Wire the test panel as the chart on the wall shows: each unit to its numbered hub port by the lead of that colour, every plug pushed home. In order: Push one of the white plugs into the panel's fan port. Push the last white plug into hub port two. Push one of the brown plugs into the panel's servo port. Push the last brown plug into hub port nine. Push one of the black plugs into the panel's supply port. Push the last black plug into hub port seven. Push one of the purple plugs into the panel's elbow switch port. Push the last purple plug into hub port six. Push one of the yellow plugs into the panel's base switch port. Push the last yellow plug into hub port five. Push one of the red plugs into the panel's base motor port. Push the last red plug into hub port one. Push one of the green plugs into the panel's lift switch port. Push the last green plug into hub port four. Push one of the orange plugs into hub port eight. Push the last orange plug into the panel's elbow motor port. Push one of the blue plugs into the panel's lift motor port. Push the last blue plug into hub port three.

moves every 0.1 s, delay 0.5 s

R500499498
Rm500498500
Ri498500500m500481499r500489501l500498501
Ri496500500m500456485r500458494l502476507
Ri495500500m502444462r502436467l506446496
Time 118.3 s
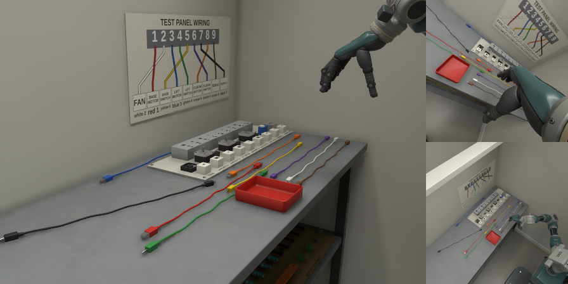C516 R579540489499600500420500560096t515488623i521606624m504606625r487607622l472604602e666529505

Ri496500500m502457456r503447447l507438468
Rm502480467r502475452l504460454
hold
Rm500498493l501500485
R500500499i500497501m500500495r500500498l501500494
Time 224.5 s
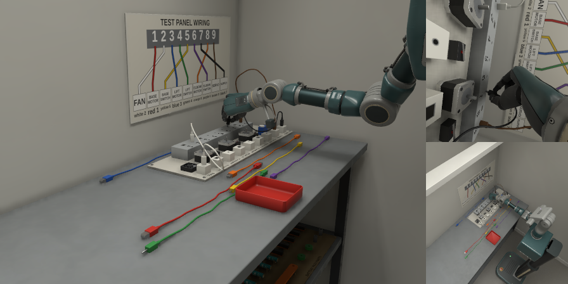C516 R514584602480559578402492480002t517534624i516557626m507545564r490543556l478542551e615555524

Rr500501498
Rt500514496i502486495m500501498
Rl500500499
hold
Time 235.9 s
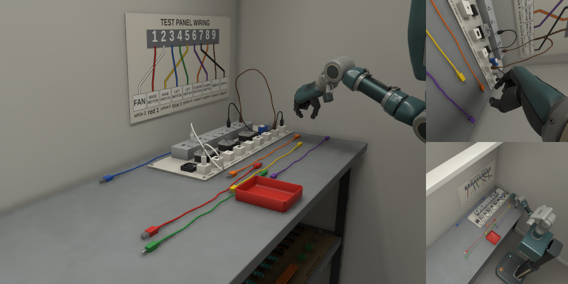C516 R588580597523586546411499546013t515527624i515567626m506543574r490540566l479539559e648564505

hold
hold
hold
R500503499504498497500
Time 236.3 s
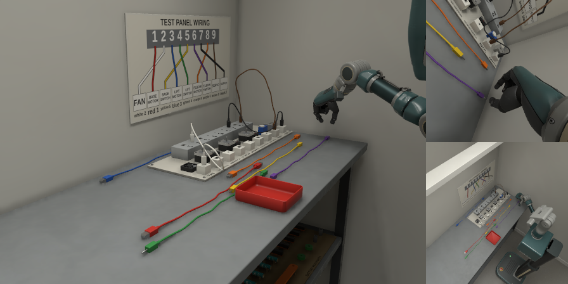C516 R601586602526591534421500561013t515527624i515567626m506543574r490540566l479539559e649564504

R501507500507497494500
R501512499511495492500
R501516500514494490500
R502519500515494490500
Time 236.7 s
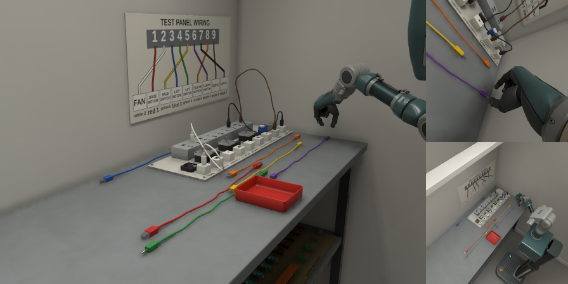C516 R601587602526591533422500562013t515527624i515567626m506543574r490540566l479539559e648564504

R501519500514494491500i500500499
R501518499509496495500
R501515499504498498500
R500509498
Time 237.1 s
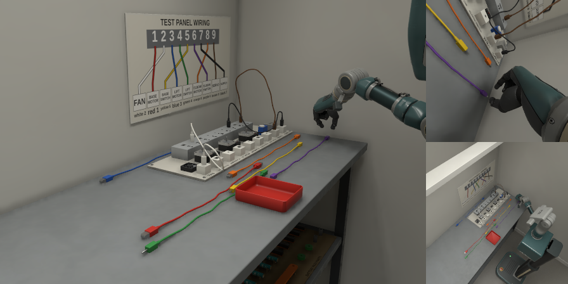C516 R602591602532583545418500558013t515527624i515567626m506543574r490540566l479539559e650565499

hold
hold
R500500499i500500501
Rt501502500i500499500
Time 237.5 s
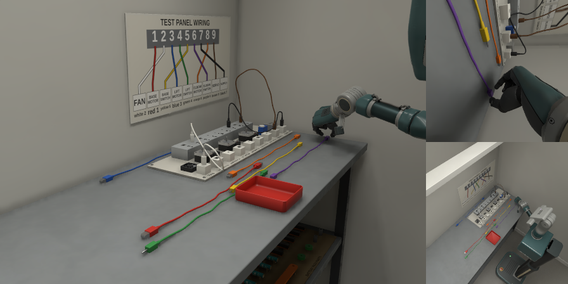C516 R603599604537571560415500552012t515527624i515566625m506544574r490540566l479539559e651567494

R500499500t500505500i500496500
R501499502i500495500
Rt500504500
R500498500t500504500i500496500
Rt500504500i501495500
Rt500504500i501495500
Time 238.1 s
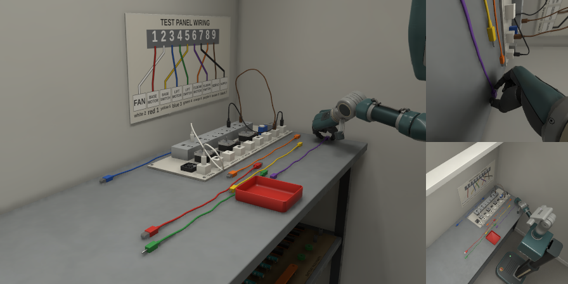C516 R603600603537570561414500552012t515528624i515566625m506544574r490540566l479539559e651567494

Rt500504500i501495500
Rt500503499i500496499
Rt501508497i501492497m500500498r500500498l500501498
Rt502513495i502488495m500500497r500500497l501500497
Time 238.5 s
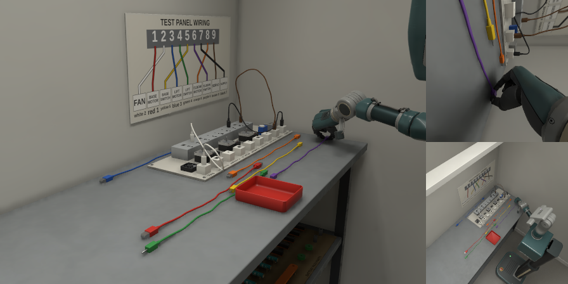C516 R603600604537571561414500552004t515533624i515561625m506544574r490540566l479539559e651567495

R500495498m500500497
R500491498t501513496i502488496m500500497r500500497l501501497
R500492499m500500497r500500497l501500498
Rm500500497l500500498
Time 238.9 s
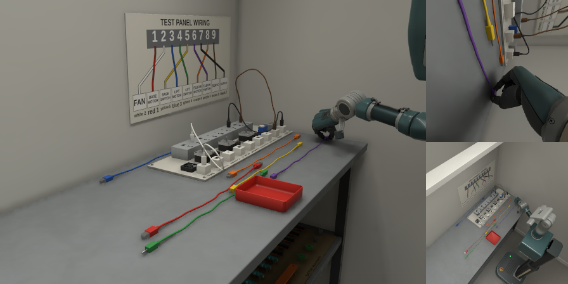C516 R603600604537571561414500552001t515535625i516558626m506544574r490540566l479539559e651567495

Ri502487495m500500497r500500497l500500498
hold
R501498498m500500497r500501497l500501498
R501491498500501501500
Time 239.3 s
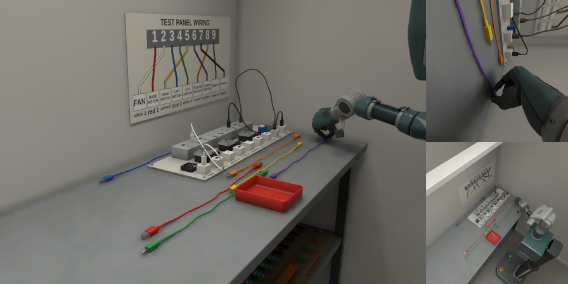C516 R603598604537571561414500552000t515536624i516558625m506544570r490540562l479540556e651566495

R502481497498503502500
R505471495493506504500t502513496i502488496m500500497r500501498l500501498e497498508
R508463492488510508500
R511456489485514512500
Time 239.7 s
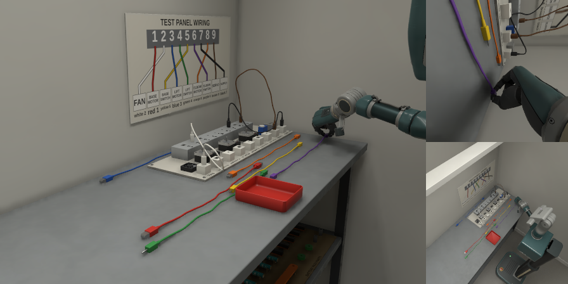C516 R603597604537571561414500552000t515536624i516557625m506544567r490540559l479540554e651566495

R513452487483516515500m500501499r499502499
R513452487483517516500
R511455487483518517500
R504462489484518519500
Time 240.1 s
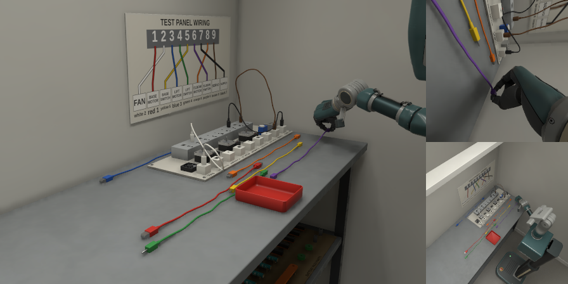C516 R604588602537577553418500557000t515536624i516558625m506544564r490541557l478541552e650566498

R495472492485518520500
R483484495487517521500
R473494498489517521500
R464504500490517522500
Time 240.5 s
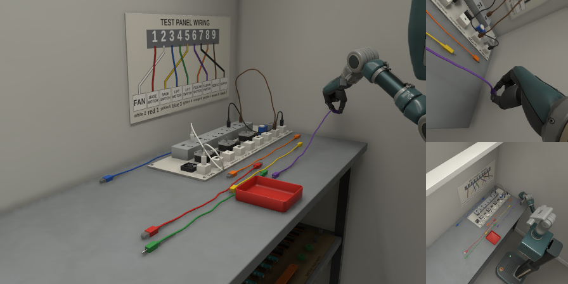C516 R609569596526593525434499575000t515536624i516558626m506545563r490543556l478541551e645564506

R458510501492517523500
R456513502494517523500
R455514501495517523500e465506479
R454516500497517524500e482508476
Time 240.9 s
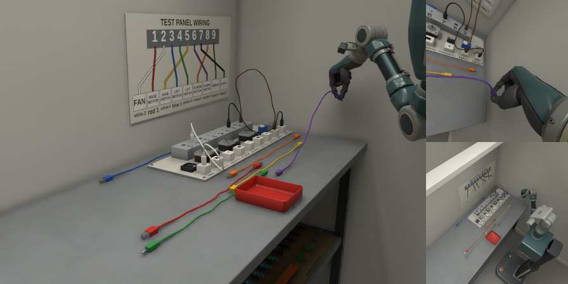C516 R604560593498600500456499590000t515536624i516558626m506545563r490543556l478541551e632564511

R453517500499517524500e496509474
R452523501500516522500e504508476
R452527501501513518500e508507482
R460530500501508511500e512504492
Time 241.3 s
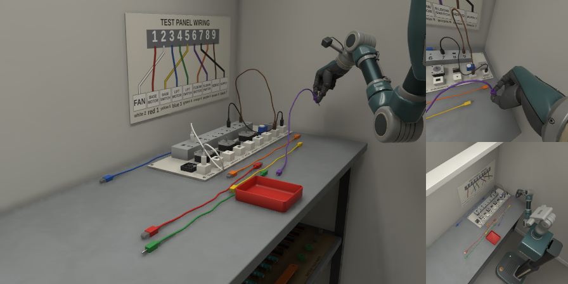C516 R584564594464593493481500598000t515536624i516558626m506545563r490543556l478541551e614567504

R470531500e514501502
R483525500e515499506
R493518500e514499507
R498509499e510499505
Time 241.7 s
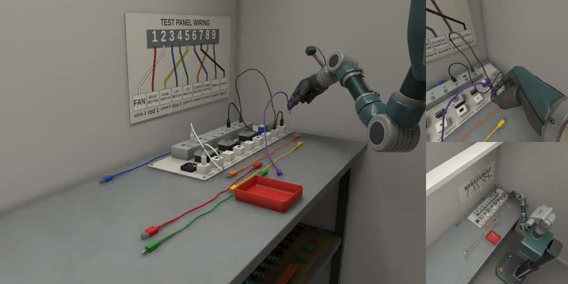C516 R562572595434575503505500600000t515536624i516558626m506545563r490543556l478541551e614570495

hold
hold
hold
hold
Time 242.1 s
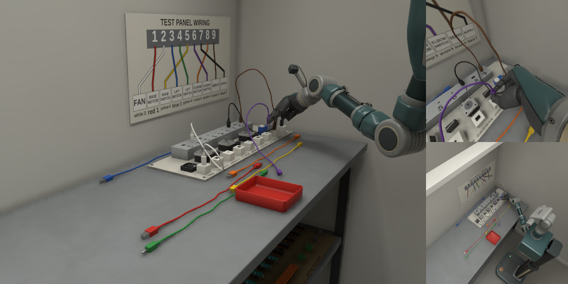C516 R550584596430571507510500600000t515536624i516558626m506545563r490543556l478541551e620570496

R500500498500500501500e504500502
R500501498e508500503
R500504498500500501500t503512496e510499504
R501506499e509499504
R501505499e506499503
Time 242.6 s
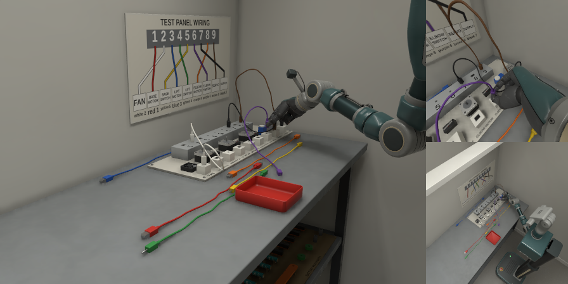C516 R549585596430571507510500600000t515536624i516558626m506545563r490543556l478541551e621570496

R500501498e502499502
hold
hold
hold
